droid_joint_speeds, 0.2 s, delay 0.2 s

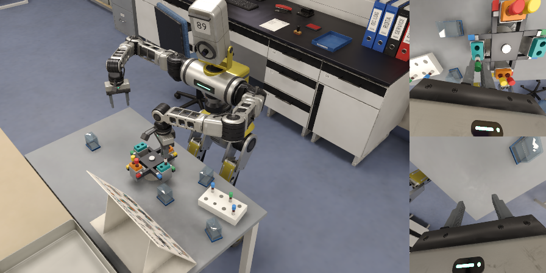R joints 89 93 -79 128 -84 97 -22, 300 -370 173, 0 0 -100, 85 -53 0, 62. L joints 103 22 -99 102 -79 84 55, 402 36 163, 0 0 -100, -40 -92 0, 15. Torso joints 384. Base. Camera 1168 877 1202, -59 -49 -64, -65 76 2

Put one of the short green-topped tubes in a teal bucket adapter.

[0.00, 0.00, 0.00, 0.00, 0.00, 0.00, 0.00, 0.44, -0.03, -0.02, -0.13, 0.01, -0.06, -0.14, 0.01, 0.90, -0.001, 0.000, 0.000, 0.00]
